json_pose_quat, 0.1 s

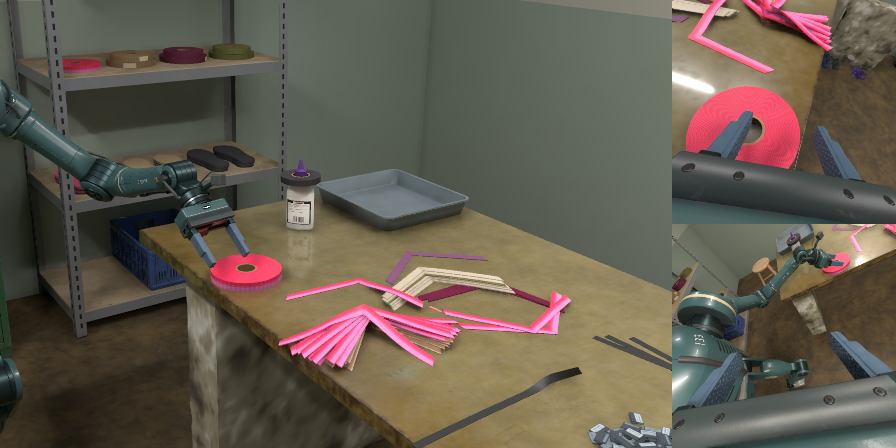R 375 -62 407, -20 81 -55, 96 5 -28, 110. L 569 539 59, 77 12 -63, 17 -99 1, 76. Camera 1896 -177 705, -75 56 -36, 59 81 3
{"right": {"position": [0.375, -0.062, 0.407], "rotation": [0.417, -0.652, -0.592, -0.224], "gripper": 0.110}, "left": {"position": [0.569, 0.539, 0.059], "rotation": [0.030, -0.899, -0.078, -0.431], "gripper": 0.076}}

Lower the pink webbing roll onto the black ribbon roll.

{"right": {"position": [0.375, -0.062, 0.408]}, "left": {"position": [0.573, 0.539, 0.037], "rotation": [0.031, -0.898, -0.078, -0.431]}}
